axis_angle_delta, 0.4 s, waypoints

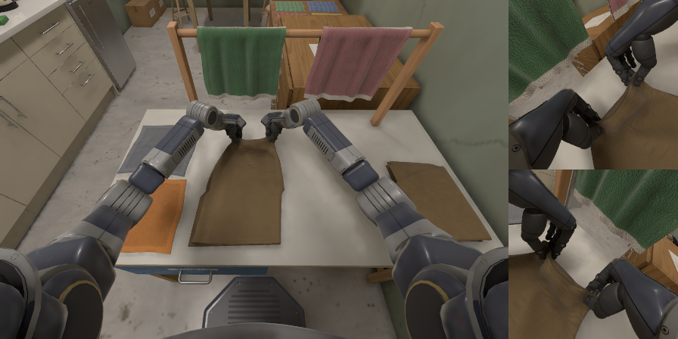R 662 -61 870, -1 15 -99, 94 33 4, 3, tips 18 31 123, 21 49 125, 4 49 127, -13 48 122, -28 49 109. L 656 62 867, -1 -15 -99, -94 34 -4, 3, tips 17 -30 124, 21 -49 125, 4 -48 126, -13 -47 121, -28 -49 109. Base. Head 0 55. Camera 107 0 1441, 57 0 -82, 0 -100 0

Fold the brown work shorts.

right position: -3.6 -0.3 4.1; rotation: -0.78 0.61 -0.16 0.4; gripper: 0.0; thumb: 0.3 4.0 -2.1; index: -0.4 -2.6 -1.4; middle: 0.1 -1.4 -0.9; ring: 0.0 0.0 0.0; little: 0.1 0.0 0.0
left position: -3.6 0.3 4.1; rotation: 0.78 0.63 0.06 0.4; gripper: 0.0; thumb: 0.4 -4.2 -2.1; index: -0.4 2.5 -1.4; middle: 0.2 1.3 -0.8; ring: 0.0 0.0 0.0; little: 0.0 0.0 0.0
base: 0.0 0.0 0.0
head: 0.1 0.0
